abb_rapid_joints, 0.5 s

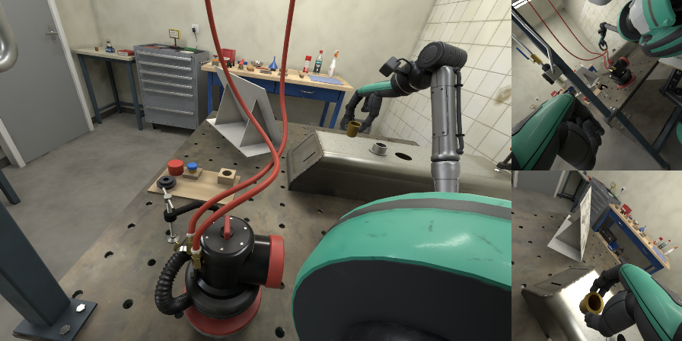R joints -13 62 83 92 60 -99 -9, 272 -711 248, 10 -5 -99, 87 -49 11, 30, tips 14 24 124, 24 68 125, 6 69 125, -11 43 56, -22 42 51. L joints 56 109 -46 111 -15 77 94, 346 315 218, 5 -42 -91, -9 90 -42, 0, tips 21 -44 80, 17 -47 124, 6 -44 74, -10 -40 66, -22 -38 60. Torso joints 223. Base. Head -50 28. Camera 125 -70 443, 49 -68 -55, -76 -64 11
T_ROB_R: MoveAbsJ [-13.1,62.2,83.2,91.5,59.5,-99.3,-9.5], vmax, fine, tool0;
T_ROB_R: g_MoveTo 29.9;
T_ROB_R: Set_thumb [14.2,23.5,124.3];
T_ROB_R: Set_index [23.7,68.3,125.5];
T_ROB_R: Set_middle [5.6,68.5,124.8];
T_ROB_R: Set_ring [-10.5,43.3,55.6];
T_ROB_R: Set_little [-22.0,41.7,50.8];
T_ROB_L: MoveAbsJ [55.7,109.0,-45.9,111.2,-15.4,77.2,94.1], vmax, fine, tool0;
T_ROB_L: g_MoveTo 0.0;
T_ROB_L: Set_thumb [20.7,-44.0,80.2];
T_ROB_L: Set_index [17.3,-47.1,124.3];
T_ROB_L: Set_middle [6.0,-43.6,74.0];
T_ROB_L: Set_ring [-10.4,-40.0,66.1];
T_ROB_L: Set_little [-21.9,-38.3,59.9];
Set_torso [223.1];
Set_base [0.0,0.0,0.0];
Set_head [-50.0,27.9];

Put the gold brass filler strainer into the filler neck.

T_ROB_R: MoveAbsJ [-14.9,68.8,87.4,75.1,45.3,-97.7,-6.2], vmax, fine, tool0;
T_ROB_R: g_MoveTo 15.3;
T_ROB_R: Set_thumb [15.8,41.5,119.5];
T_ROB_R: Set_index [22.7,58.5,123.6];
T_ROB_R: Set_middle [5.6,60.9,122.2];
T_ROB_R: Set_ring [-10.8,43.6,55.3];
T_ROB_R: Set_little [-21.5,41.7,50.8];
T_ROB_L: Set_thumb [20.7,-44.0,80.1];
T_ROB_L: Set_index [16.9,-48.4,125.0];
T_ROB_L: Set_middle [6.0,-42.9,73.3];
T_ROB_L: Set_ring [-10.5,-40.1,66.1];
T_ROB_L: Set_little [-22.1,-38.7,60.3];
